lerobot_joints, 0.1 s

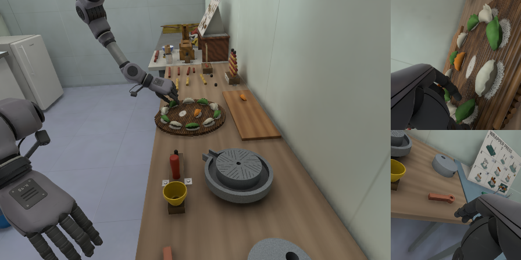R joints -25 5 119 3 -57 3, 342 -291 108, 0 0 -100, 100 0 0, 96, tips 15 -12 123, 26 105 124, 5 106 125, -16 106 122, -40 102 103. L joints -56 18 92 -107 -30 107, 123 385 37, 19 52 -83, -98 2 -21, 23, tips 15 -20 124, 23 -73 126, 5 -43 73, -11 -40 64, -27 -38 58. Torso joints 589. Base. Camera 677 -385 483, -42 73 -54, 88 47 -4
{"right_j1.pos": -24.6, "right_j2.pos": 5.5, "right_j3.pos": 119.1, "right_j4.pos": 3.1, "right_j5.pos": -57.4, "right_j6.pos": 3.1, "right_grip.pos": 100, "right_thumb_x.pos": 15.0, "right_thumb_y.pos": -12.0, "right_thumb_z.pos": 123.1, "right_index_x.pos": 25.9, "right_index_y.pos": 105.4, "right_index_z.pos": 124.4, "right_middle_x.pos": 5.0, "right_middle_y.pos": 106.3, "right_middle_z.pos": 125.3, "right_ring_x.pos": -16.1, "right_ring_y.pos": 106.2, "right_ring_z.pos": 121.7, "right_little_x.pos": -39.7, "right_little_y.pos": 102.0, "right_little_z.pos": 103.2, "left_j1.pos": -56.2, "left_j2.pos": 17.9, "left_j3.pos": 91.8, "left_j4.pos": -107.1, "left_j5.pos": -30.0, "left_j6.pos": 107.4, "left_grip.pos": 24, "left_thumb_x.pos": 15.2, "left_thumb_y.pos": -19.8, "left_thumb_z.pos": 124.4, "left_index_x.pos": 22.8, "left_index_y.pos": -73.4, "left_index_z.pos": 125.8, "left_middle_x.pos": 5.0, "left_middle_y.pos": -43.0, "left_middle_z.pos": 72.7, "left_ring_x.pos": -11.4, "left_ring_y.pos": -40.2, "left_ring_z.pos": 64.5, "left_little_x.pos": -27.1, "left_little_y.pos": -37.5, "left_little_z.pos": 58.1, "t1.pos": 588.9, "forward.pos": 0.0, "left.pos": 0.0, "turn_left.pos": 0.0}

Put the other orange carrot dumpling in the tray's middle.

{"right_j1.pos": -24.6, "right_j2.pos": 5.5, "right_j3.pos": 119.1, "right_j4.pos": 3.1, "right_j5.pos": -57.4, "right_j6.pos": 3.1, "right_grip.pos": 100, "right_thumb_x.pos": 15.0, "right_thumb_y.pos": -12.0, "right_thumb_z.pos": 123.1, "right_index_x.pos": 25.9, "right_index_y.pos": 105.4, "right_index_z.pos": 124.4, "right_middle_x.pos": 5.0, "right_middle_y.pos": 106.3, "right_middle_z.pos": 125.3, "right_ring_x.pos": -16.1, "right_ring_y.pos": 106.2, "right_ring_z.pos": 121.8, "right_little_x.pos": -39.7, "right_little_y.pos": 102.0, "right_little_z.pos": 103.2, "left_j1.pos": -56.3, "left_j2.pos": 18.0, "left_j3.pos": 92.1, "left_j4.pos": -106.8, "left_j5.pos": -30.0, "left_j6.pos": 107.2, "left_grip.pos": 27, "left_thumb_x.pos": 15.4, "left_thumb_y.pos": -18.9, "left_thumb_z.pos": 124.3, "left_index_x.pos": 23.2, "left_index_y.pos": -75.0, "left_index_z.pos": 125.8, "left_middle_x.pos": 5.0, "left_middle_y.pos": -43.1, "left_middle_z.pos": 74.0, "left_ring_x.pos": -11.4, "left_ring_y.pos": -40.3, "left_ring_z.pos": 65.9, "left_little_x.pos": -27.2, "left_little_y.pos": -38.1, "left_little_z.pos": 59.5, "t1.pos": 588.9, "forward.pos": 0.0, "left.pos": 0.0, "turn_left.pos": 0.0}
